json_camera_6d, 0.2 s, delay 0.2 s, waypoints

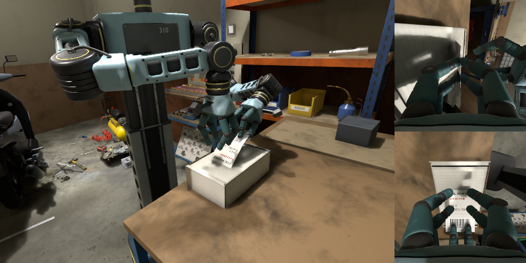R 59 26 585, 5 92 38, -71 -24 66, 23, tips 19 -20 131, 19 19 131, -19 20 131, -19 -20 131. L 120 8 647, -57 73 -37, -40 -64 -66, 0, tips 19 5 130, 19 -5 130, -19 -5 130, -19 6 130. Base. Camera 1257, -6 -92 -39
{"right": {"position": [0.059, 0.026, 0.585], "rotation": [-0.701, 0.308, -0.644, -0.712, -0.237, 0.661], "gripper": 0.023, "thumb": [0.019, -0.020, 0.131], "index": [0.019, 0.019, 0.131], "middle": [-0.019, 0.020, 0.131], "ring": [-0.019, -0.020, 0.131]}, "left": {"position": [0.120, 0.008, 0.647], "rotation": [0.717, 0.232, -0.657, -0.397, -0.639, -0.659], "gripper": 0.000, "thumb": [0.019, 0.005, 0.130], "index": [0.019, -0.005, 0.130], "middle": [-0.019, -0.005, 0.130], "ring": [-0.019, 0.006, 0.130]}, "base": [0.000, 0.000, 0.000]}

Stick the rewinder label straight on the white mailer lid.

{"right": {"position": [0.074, 0.047, 0.609], "rotation": [-0.698, 0.308, -0.646, -0.714, -0.233, 0.660], "gripper": 0.023, "thumb": [0.019, -0.020, 0.131], "index": [0.019, 0.020, 0.131], "middle": [-0.019, 0.020, 0.131], "ring": [-0.019, -0.020, 0.131]}, "left": {"position": [0.128, 0.037, 0.666], "rotation": [0.709, 0.233, -0.666, -0.404, -0.640, -0.653], "gripper": 0.000, "thumb": [0.019, -0.008, 0.122], "index": [0.019, 0.013, 0.119], "middle": [-0.019, 0.012, 0.120], "ring": [-0.019, -0.017, 0.116]}, "base": [0.000, 0.001, 0.000]}
